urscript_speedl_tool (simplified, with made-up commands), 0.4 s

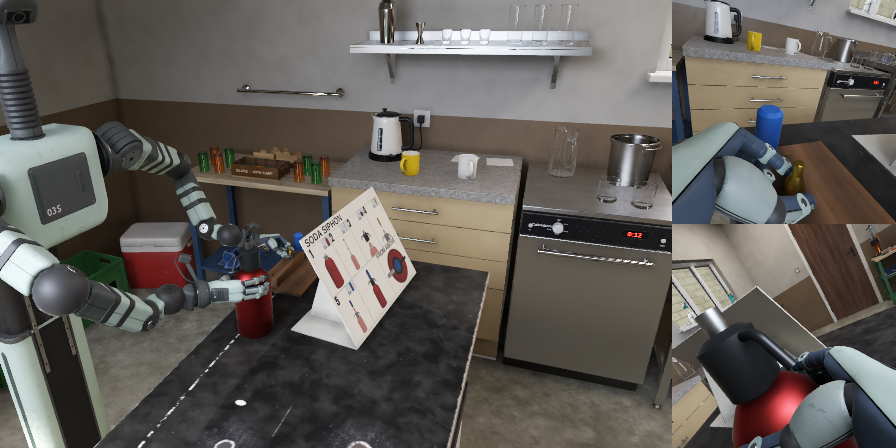R -230 630 1130, 41 14 90, 91 0 -42, 76, tips 13 -3 105, 19 82 105, 3 90 105, -10 92 101. L -160 739 1470, 79 53 -32, -37 -1 -93, 10, tips 14 -20 104, 14 -49 106, 5 -37 62, -9 -34 56. Base. Camera 788, -1 40 92, 100 2 0

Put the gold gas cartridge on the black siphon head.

right: speedl(in_tool([0.000, 0.000, 0.000, 0.00, 0.00, 0.00]), a=5)
right: rq_move(61)
right: set_thumb([0.000, 0.000, 0.000])
right: set_index([0.000, 0.000, 0.000])
right: set_middle([0.000, 0.000, 0.000])
right: set_ring([0.000, 0.000, 0.000])
left: speedl(in_tool([-0.001, 0.005, -0.006, 0.00, 0.00, 0.00]), a=5)
left: rq_move(185)
left: set_thumb([0.000, 0.015, 0.000])
left: set_index([-0.004, -0.032, -0.006])
left: set_middle([0.000, 0.000, 0.000])
left: set_ring([0.000, 0.000, 0.000])
set_base([0.000, 0.000, 0.000])
